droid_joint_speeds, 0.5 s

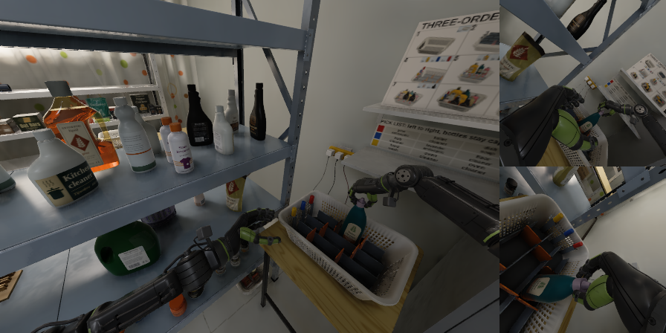R joints 65 69 -60 72 87 -56 -42, 563 -517 975, 14 -29 -95, 83 56 -5, 22, tips 16 27 124, 24 64 125, 7 65 125, -10 43 56, -22 42 51. L joints 40 28 -64 117 6 -23 129, 429 -118 1056, -6 -100 -5, -100 6 -2, 74, tips 15 -2 124, 21 -91 125, 4 -91 125, -12 -92 121, -28 -93 108. Torso joints 442. Base. Head -7 30. Camera 114 -15 1436, 86 -10 -50, -12 -99 0

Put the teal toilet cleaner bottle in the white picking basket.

[0.00, 0.00, 0.00, 0.00, 0.00, 0.00, 0.00, 0.92, 0.000, 0.000, 0.000, 0.000, 0.000, 0.000, 0.000, 0.000, 0.000, 0.000, 0.000, 0.000, 0.000, 0.000, 0.000, 0.00, 0.00, 0.00, 0.00, 0.00, 0.00, 0.00, 0.23, 0.000, 0.000, 0.000, 0.000, 0.000, 0.000, 0.000, 0.000, 0.000, 0.000, 0.000, 0.000, 0.000, 0.000, 0.000, 0.000, 0.000, 0.000, 0.000, 0.00, 0.00]
